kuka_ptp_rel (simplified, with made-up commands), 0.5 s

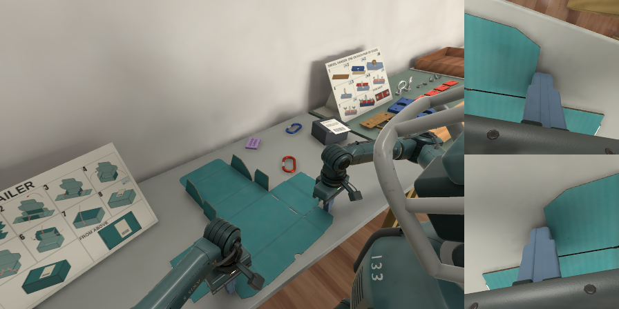R joints 73 53 -72 128 84 -102 71, 352 -197 14, 0 -4 -100, -2 100 -4, 0. L joints 92 56 -94 129 -91 89 -106, 348 200 13, 0 4 -100, -1 100 4, 0. Torso joints 253. Base. Camera 81 313 633, 69 -43 -59, -59 -80 -10

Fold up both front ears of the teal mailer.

R: PTP_REL {A1 1.83, A2 -1.08, A3 1.25, A4 -0.06, A5 2.44, A6 -1.89, A7 0.65}
L: PTP_REL {A1 1.67, A2 -0.88, A3 1.62, A4 -0.15, A5 2.64, A6 1.71, A7 0.69}
